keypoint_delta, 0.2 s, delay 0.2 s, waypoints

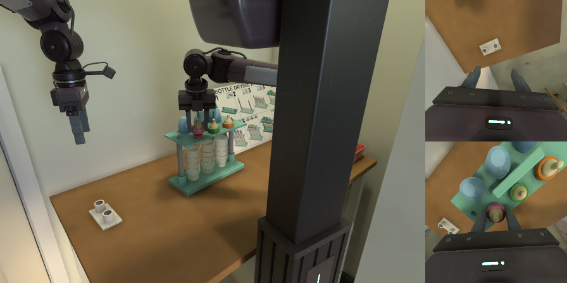R -52 328 838, -1 99 14, 100 0 8, 41. L -328 264 641, 0 100 0, 26 0 -97, 69. Base. Camera 556, -1 41 91, 100 1 0

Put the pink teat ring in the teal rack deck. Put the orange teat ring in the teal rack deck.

R500506500510500501490500499 L499500500501500500503500500 B500500500
